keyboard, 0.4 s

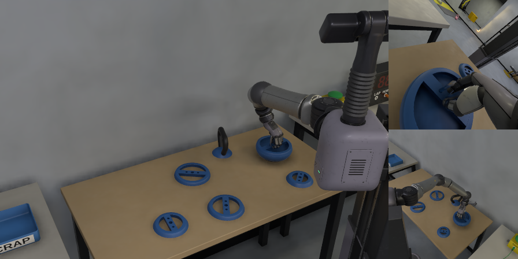R 366 1054 1671, 4 99 16, 60 11 -80, 14, tips 13 27 103, 18 53 106, 3 53 106, -11 53 102. Base. Camera 1899, 0 51 86, 100 -1 0

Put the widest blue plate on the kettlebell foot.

> f2 thumb 0 -20 7 index 0 16 6 middle 0 8 3 ring 0 4 1
